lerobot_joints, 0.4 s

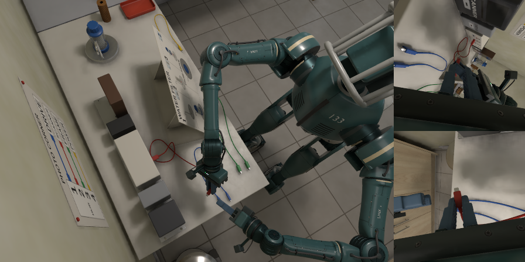R joints 104 21 -114 85 -69 42 -135, 546 17 110, 21 48 -85, 25 -87 -42, 12. L joints 74 48 -80 90 128 -40 -136, 549 80 137, 23 -86 -46, 31 -38 87, 16. Torso joints 300. Base. Camera 731 68 1134, -24 -25 -94, -84 54 7
{"right_j1.pos": 104.2, "right_j2.pos": 20.6, "right_j3.pos": -113.9, "right_j4.pos": 85.1, "right_j5.pos": -69.0, "right_j6.pos": 42.0, "right_j7.pos": -135.3, "right_grip.pos": 11, "left_j1.pos": 73.9, "left_j2.pos": 47.7, "left_j3.pos": -80.3, "left_j4.pos": 90.4, "left_j5.pos": 127.8, "left_j6.pos": -40.2, "left_j7.pos": -135.9, "left_grip.pos": 14, "t1.pos": 300.2, "forward.pos": 0.0, "left.pos": 0.0, "turn_left.pos": 0.0}

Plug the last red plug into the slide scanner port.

{"right_j1.pos": 104.1, "right_j2.pos": -1.3, "right_j3.pos": -126.7, "right_j4.pos": 63.9, "right_j5.pos": -82.2, "right_j6.pos": 47.8, "right_j7.pos": -112.7, "right_grip.pos": 0, "left_j1.pos": 72.8, "left_j2.pos": 51.7, "left_j3.pos": -77.7, "left_j4.pos": 91.6, "left_j5.pos": 129.4, "left_j6.pos": -43.5, "left_j7.pos": -137.8, "left_grip.pos": 14, "t1.pos": 300.6, "forward.pos": 0.0, "left.pos": -0.1, "turn_left.pos": 0.0}
